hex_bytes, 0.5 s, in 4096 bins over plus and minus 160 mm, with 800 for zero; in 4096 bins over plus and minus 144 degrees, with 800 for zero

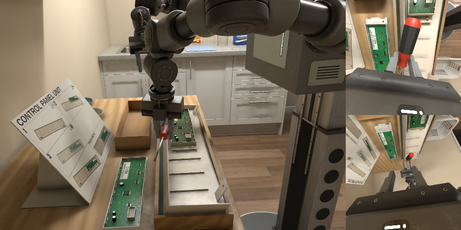R -91 205 925, 13 71 -70, 98 0 18, 46. L -35 356 711, 1 98 18, 98 3 -20, 28. Base. Camera 516, -1 38 92, 100 3 0

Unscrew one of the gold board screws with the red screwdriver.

80080080080080080095DD4755E67F86297A714FFF800800800
